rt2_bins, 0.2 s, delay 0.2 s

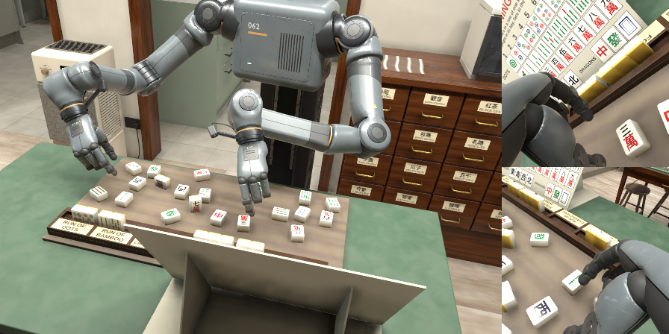R 571 -268 88, -29 37 -88, 87 49 -8, 34, tips 16 12 123, 27 81 125, 6 44 75, -13 40 66. L 560 119 84, 0 27 -96, -93 -36 -10, 26, tips 17 -17 123, 26 -76 125, 6 -44 75, -13 -40 67. Base. Camera 1302 377 675, -79 -29 -53, -37 93 5

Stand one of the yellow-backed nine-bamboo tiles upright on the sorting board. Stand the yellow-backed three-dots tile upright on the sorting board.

0 110 127 118 132 132 151 164 128 128 128 128 128 128 128 128 128 128 128 128 113 136 121 148 131 127 185 128 128 128 128 128 128 128 128 128 128 128 128 128 128 128
